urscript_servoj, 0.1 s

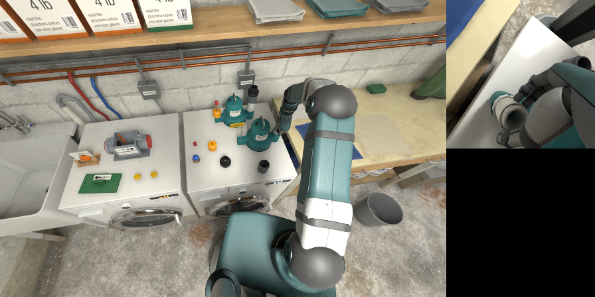R joints -5 55 77 48 170, 682 49 144, 58 16 -80, -77 -21 -60, 48, tips 17 14 125, 22 76 125, 4 78 126. Torso joints 792. Base. Head 15 58. Camera 7 191 879, 51 14 -85, 26 -97 0
servoj([-0.0936, 0.9640, 1.3388, 0.8410, 2.9698])
rq_move(126)
set_thumb([0.017, 0.014, 0.125])
set_index([0.022, 0.076, 0.125])
set_middle([0.004, 0.078, 0.126])
set_torso([0.792])
set_base([0.000, 0.000, 0.0000])
set_head([0.2624, 1.0117])

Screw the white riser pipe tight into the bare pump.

servoj([-0.0957, 0.9666, 1.3366, 0.8392, 2.9662])
rq_move(84)
set_thumb([0.015, 0.007, 0.125])
set_index([0.021, 0.087, 0.125])
set_middle([0.004, 0.085, 0.126])
set_head([0.2601, 1.0105])
